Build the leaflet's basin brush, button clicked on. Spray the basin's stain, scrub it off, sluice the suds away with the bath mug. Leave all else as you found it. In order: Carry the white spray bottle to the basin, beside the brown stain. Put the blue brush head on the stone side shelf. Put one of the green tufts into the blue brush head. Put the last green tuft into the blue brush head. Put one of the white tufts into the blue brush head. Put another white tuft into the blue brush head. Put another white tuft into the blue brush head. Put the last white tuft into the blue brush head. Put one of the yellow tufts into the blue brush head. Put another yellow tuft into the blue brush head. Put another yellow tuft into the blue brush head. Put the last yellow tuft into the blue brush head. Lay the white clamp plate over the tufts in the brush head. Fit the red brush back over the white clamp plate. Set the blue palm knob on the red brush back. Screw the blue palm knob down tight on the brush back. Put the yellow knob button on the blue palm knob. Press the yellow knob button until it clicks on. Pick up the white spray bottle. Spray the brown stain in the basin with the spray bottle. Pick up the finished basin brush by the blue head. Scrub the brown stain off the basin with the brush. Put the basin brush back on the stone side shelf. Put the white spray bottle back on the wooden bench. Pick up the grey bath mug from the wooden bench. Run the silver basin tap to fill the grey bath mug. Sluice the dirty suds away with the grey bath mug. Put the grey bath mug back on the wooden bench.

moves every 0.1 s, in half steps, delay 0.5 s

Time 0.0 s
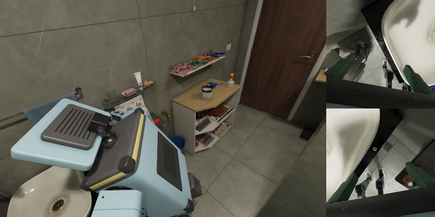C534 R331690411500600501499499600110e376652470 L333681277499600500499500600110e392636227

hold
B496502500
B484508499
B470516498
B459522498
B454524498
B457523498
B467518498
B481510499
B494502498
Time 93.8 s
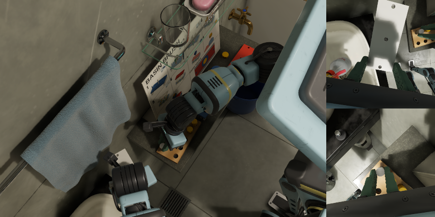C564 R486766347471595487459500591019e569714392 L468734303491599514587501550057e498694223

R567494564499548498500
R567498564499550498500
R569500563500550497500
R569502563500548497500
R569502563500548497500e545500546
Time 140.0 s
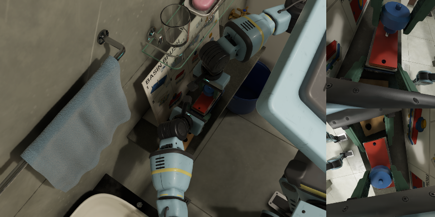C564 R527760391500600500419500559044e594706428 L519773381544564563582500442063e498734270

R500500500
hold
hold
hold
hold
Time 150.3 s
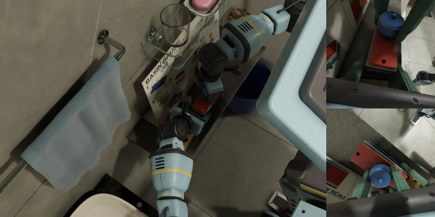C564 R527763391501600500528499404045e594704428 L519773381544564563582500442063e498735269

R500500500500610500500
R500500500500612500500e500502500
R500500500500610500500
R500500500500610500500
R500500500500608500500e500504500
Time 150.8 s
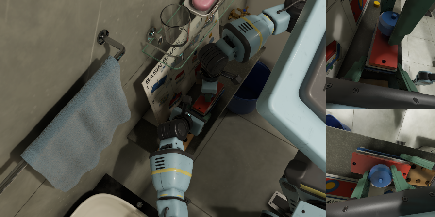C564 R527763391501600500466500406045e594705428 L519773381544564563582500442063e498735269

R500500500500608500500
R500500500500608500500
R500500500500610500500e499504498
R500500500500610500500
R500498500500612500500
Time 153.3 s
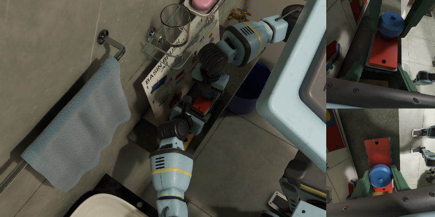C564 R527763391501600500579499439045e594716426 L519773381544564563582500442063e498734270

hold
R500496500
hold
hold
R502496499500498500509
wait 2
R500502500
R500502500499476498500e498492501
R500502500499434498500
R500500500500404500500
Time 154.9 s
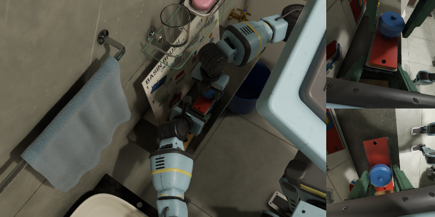C564 R527763391502600500593498463054e594715426 L519773381544564563581500442063e498735270

R500500500500392500500
R500500500500392500500
R500500500498392501500e500490503
R500500500498390501500
R500500500500390500500
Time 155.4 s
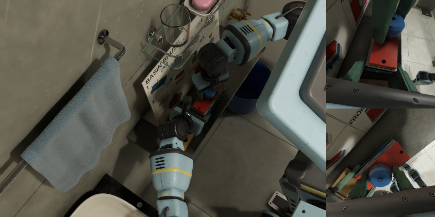C564 R527763391501600500580499560054e594711427 L519773381544564563581500442063e498734270

R500500500500390500500
R500500500500390500500e498488501
R500500500500392500500
R500500500500390500500
R500500500500392500500
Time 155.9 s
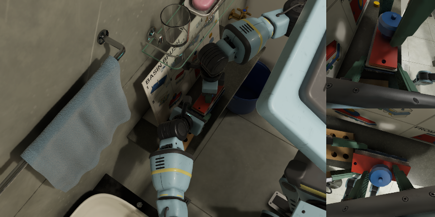C564 R527763391501600500492500600054e594709427 L519773381544564563581500442063e498735270

R500500500500390500500e501490502
R500500500500390500500
R498500501500392500500
R498500501498392501500e501494502
R500500500498392501500
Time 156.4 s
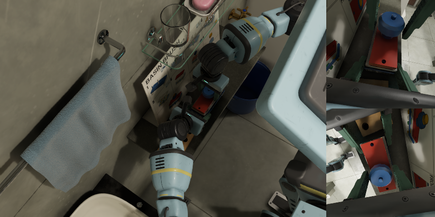C564 R527763391501600500411501545054e594708428 L519773381544564563581500442063e498735270

R500500500500392500500
R502500499500392500500e501494502
R500500500500390500500
R500500500500390500500
R500500500500392500500e500494500
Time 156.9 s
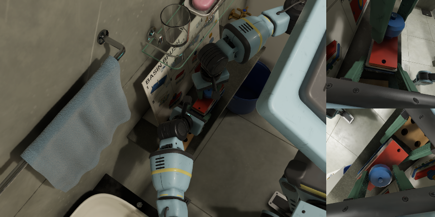C564 R527763391501600500415500448054e594706428 L519773381544564563581500442063e498734270

R500500500498414501488
R500500500498458501500
R500500500
hold
R500500500500524500500
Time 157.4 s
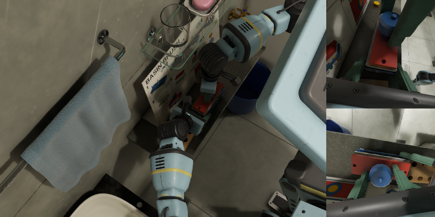C564 R527763391501600500499500400054e594705428 L519773381544564563582500442063e498734270

R500500500500568500500
R500500500500600500500e500500500
R500500500500608500500
R500500500502610499500
R500500500502610499500
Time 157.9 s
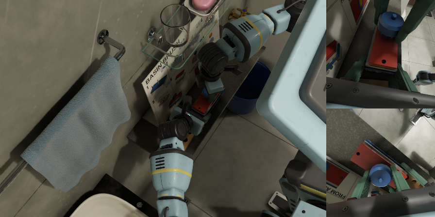C564 R527763391501600499526499403045e594704428 L519773381544564563582500442063e498734270

R500500500500608500500e500502500
R500500500500610500500
R500500500502610499500
R500500500502610499500e499502498
R500500500499608498500
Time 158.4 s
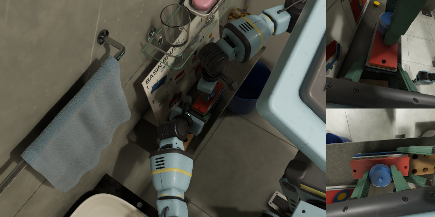C564 R527763391501600500439500421045e594706428 L519773381544564563582500442063e498734270

R500500500499610498500
R500500500500612500500
R500500500502608499500e499502498
R500500500499610498500
R500500500499610498500
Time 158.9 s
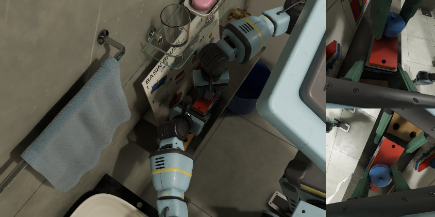C564 R527763391500600500400500510045e594707428 L519773381544564563581500442063e498734270

R500500500500608500500e499504498
R500500500500610500500
R500500500500610500500
R500500500500610500500
R500500500500608500500e500504500
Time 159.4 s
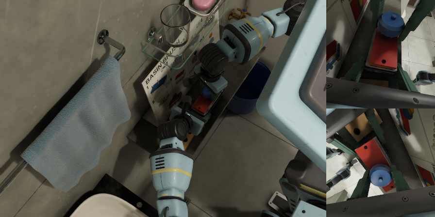C564 R527763391501600500456500590045e594709427 L519773381544564563582500442063e498734270

R500500500500610500500
R500500500499610498500
R500500500499610498500
R500500500500608500500e503506500
R502500499502610499500
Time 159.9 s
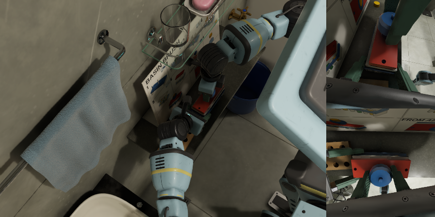C564 R527763391501600500553499584045e594711427 L519773381544564563582500442063e498734270

R500498500502608499500
R500498500500608500500
R500500500500584500500e499506498
R500498500500542500500
hold
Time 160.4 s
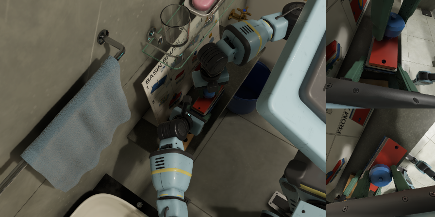C564 R527763391501600499600499499045e594713427 L519773381544564563582500442063e498734270

hold
R500498500500500500510
R500498500500500500509
hold
hold
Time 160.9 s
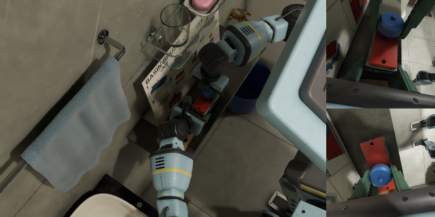C564 R527763391501600499577499436045e594715426 L519773381544564563581500442063e498735270

R500502500500494500500
R500502500500456500500
R502500499500414500500
R500498500500394500500e498486501
R500500500500392500500
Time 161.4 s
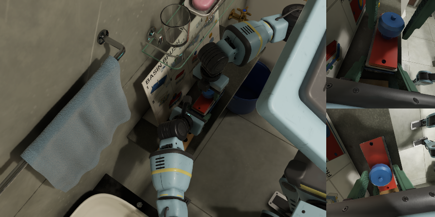C564 R527763391501600499577499436055e594715426 L519773381544564563582500442063e498735270

R500500500500390500500
R500502500500392500500e501488504
R500500500500390503500
R500500500500390500500
R500498500500390500500
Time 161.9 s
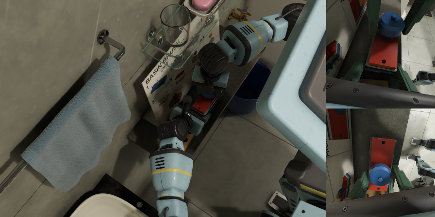C564 R527762391501600500600499493054e594713427 L519773381544564563582500442063e498734270

R500500500500392500500e501488502
R500500500500392500500
R500500500500390500500
R500502500498390501500e500492503
R500500500498392501500
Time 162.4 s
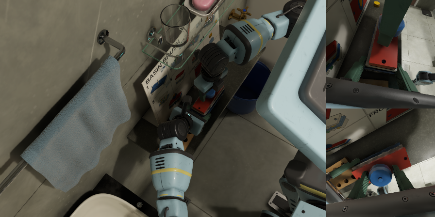C564 R527763391501600500559499581054e594711427 L519773381544564563582500442063e498735270

R500498500501392502500
R500498500501390502500
R500500500500390500500e501490502
R500500500500390500500
R500500500500390500500
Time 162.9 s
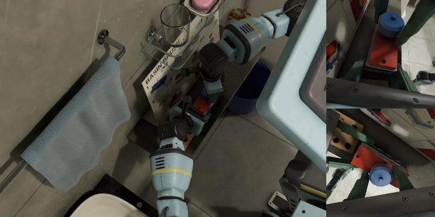C564 R527763391500600499463501593054e594708428 L519773381544564563582500442063e498735270

R500502500500392500500e500494500
R500500500498392501500
R499498498500390503500
R500500500501392502500e497492500
R500500500500392500500
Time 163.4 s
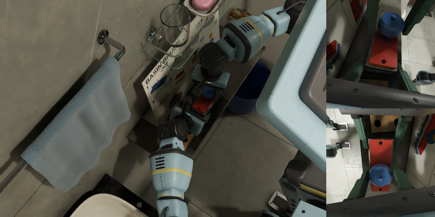C564 R527763391500600499401501516054e594707428 L519773381544564563582500442063e498735270

R500500500500392500500
R500500500500390500500
R500500500500390500500e500492500
R500500500498400501488
R500500500498436501500
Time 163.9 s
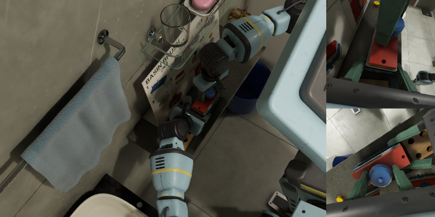C564 R527763391501600499434500425054e594705428 L519773381544564563582500442063e498734270

R500500500500476500500
hold
R500500500500508500500
R500500500500546500497
R500500500500586500500e501500502
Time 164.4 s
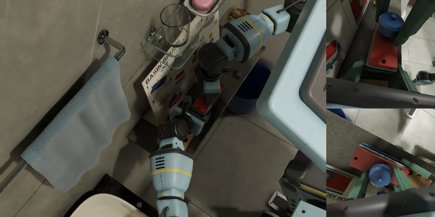C564 R527763391501600499522499403045e594704428 L519773381544564563582500442063e498734270

R500500500500606500500
R500500500500608500500
R500500500500610500500
R500500500500608500500e500500500
R500500500499610498500
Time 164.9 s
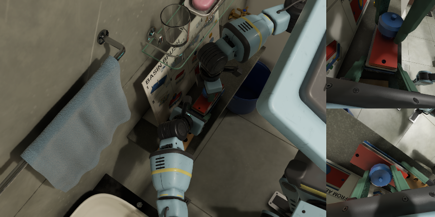C564 R527763391501600499504499400045e594705428 L519773381544564563582500442063e498734270

R500500500499610498500
R500500500500610497500
R500500500500610497500e499500498
R500500500502610499500
R500500500500610500500
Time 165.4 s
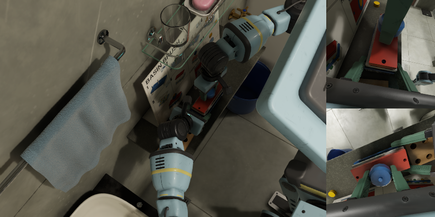C564 R527763391500600499418500443045e594706428 L519773381544564563582500442063e498734270

R500500500499608498500
R500500500499608498500e500504500
R500500500499610498500
R500500500499610498500
R500500500499610498500e498506497
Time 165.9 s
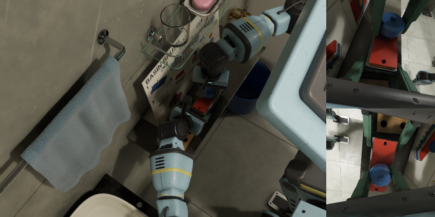C564 R527763391500600500409500540045e595708428 L519773381544564563582500442063e498734270

R500500500499610498500
R500500500499610498500
R500500500499608498500e499506498
R500500500499608498500
R500500500500610500500
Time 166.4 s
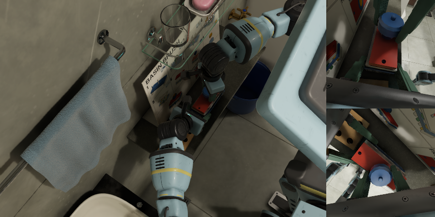C564 R527763391500600500485500599045e594709428 L519773381544564562582500442063e498734270

R500500500500610500500
R500500500500610500500e502506499
R500500500500610500500
R500500500500610500500
R500500500499610498500e499510498
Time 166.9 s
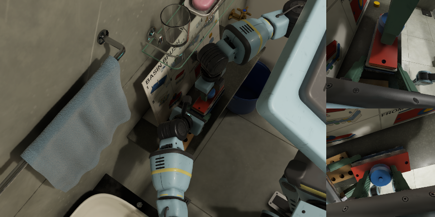C564 R527763391501600500576499564045e594712427 L519773381544564563582500442063e498735270

R502500499499602498500
R502500499500564500500
R500500500500524500500
hold
hold
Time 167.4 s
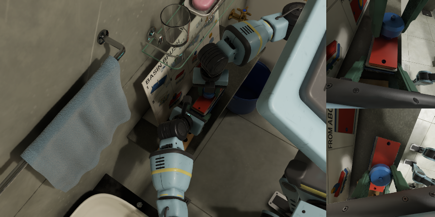C564 R527763391501600500595499469045e594714426 L519773381544564563582500442063e498734270

hold
hold
hold
hold
R500500500500500500509
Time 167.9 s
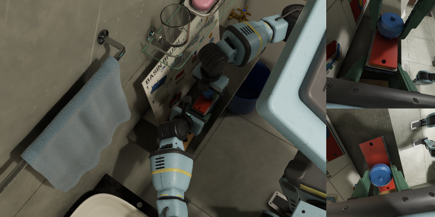C564 R527763391501600500576499435045e594715426 L519773381544564563582500442063e498735270

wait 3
R500500500500476500500
R500502500500432500500
R500500500500402500500e498486501
R500500500500392500500
R500500500500390500500
R500502500500390500500e500488503
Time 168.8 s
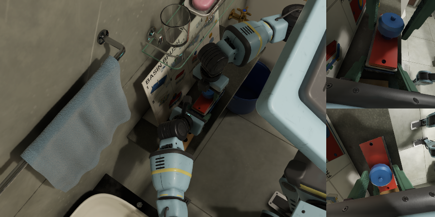C564 R527763391501600500577499437054e594715426 L519773381544564563581500442063e498735270

R498498501498392501500
R500500500500390500500
R500500500500390500500
R500500500500392500500e498488501
R500500500500392500500
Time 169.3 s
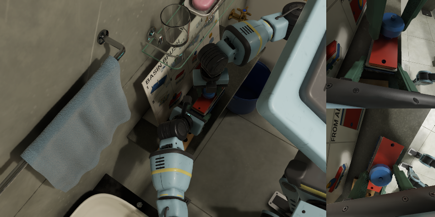C564 R527763391501600500597499523054e594712427 L519773381544564563581500442063e498734270

R500500500500390500500
R500500500500390500500
R500500500500390500500e498488501
R500500500500392500500
R500500500500392500500
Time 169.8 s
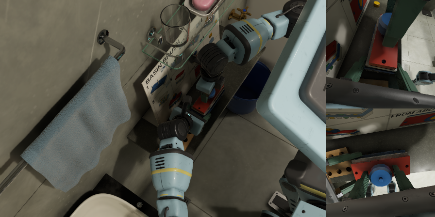C564 R527763391501600500532500595054e594710427 L519773381544564563582500442063e498734270

R500500500500392500500
R500500500500390500500e501490502
R500500500500390500500
R500500500500392500500
R500500500498390501500e502494503
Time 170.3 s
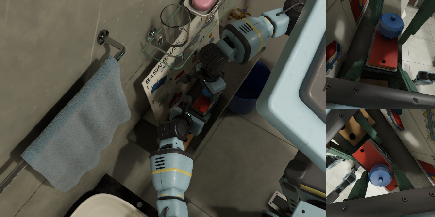C564 R527763391501600500436500577054e594708428 L519773381544564563582500442063e498735270

R500500500498390501500
R500498500500392500500
R500500500500390500500e496492498
R500500500500392500500
R500500500500390500500
